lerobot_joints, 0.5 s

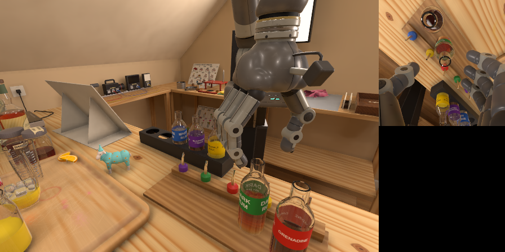R joints 25 29 34 97 -38 70 62, 616 3 208, 0 0 -100, 39 -92 0, 82, tips 0 -54 176, 30 51 178, 0 52 178, -30 51 178. Torso joints 877. Base. Camera 947 -42 373, -89 -25 -37, -26 97 -3
{"j1.pos": 25.3, "j2.pos": 29.4, "j3.pos": 33.6, "j4.pos": 97.0, "j5.pos": -37.9, "j6.pos": 69.7, "j7.pos": 62.3, "grip.pos": 54, "thumb_x.pos": 0.0, "thumb_y.pos": -53.6, "thumb_z.pos": 175.9, "index_x.pos": 30.3, "index_y.pos": 51.1, "index_z.pos": 178.2, "middle_x.pos": 0.0, "middle_y.pos": 51.9, "middle_z.pos": 178.0, "ring_x.pos": -30.3, "ring_y.pos": 51.4, "ring_z.pos": 178.2, "t1.pos": 877.4, "forward.pos": 0.0, "left.pos": 0.0, "turn_left.pos": 0.0}

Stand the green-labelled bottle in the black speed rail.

{"j1.pos": 25.6, "j2.pos": 33.0, "j3.pos": 33.9, "j4.pos": 97.5, "j5.pos": -39.5, "j6.pos": 65.5, "j7.pos": 65.3, "grip.pos": 47, "thumb_x.pos": 0.0, "thumb_y.pos": -48.6, "thumb_z.pos": 175.9, "index_x.pos": 30.3, "index_y.pos": 46.1, "index_z.pos": 178.1, "middle_x.pos": 0.0, "middle_y.pos": 46.9, "middle_z.pos": 178.0, "ring_x.pos": -30.3, "ring_y.pos": 46.4, "ring_z.pos": 178.2, "t1.pos": 877.0, "forward.pos": 0.1, "left.pos": 0.0, "turn_left.pos": 0.0}
